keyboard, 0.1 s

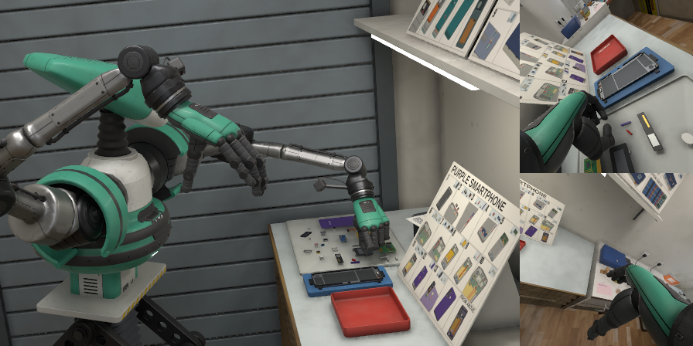R -87 350 1201, 0 100 0, 97 0 -25, 96, tips 15 -12 123, 21 106 124, 4 106 125, -13 107 122, -28 104 102. L 198 773 1928, 0 100 -1, -19 1 98, 1, tips 18 -35 106, 19 -59 108, 6 -43 74, -10 -40 66, -21 -39 60. Base. Camera 1650, -2 27 96, 100 9 0

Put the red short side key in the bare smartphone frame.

L> a1 r1 i1 q3
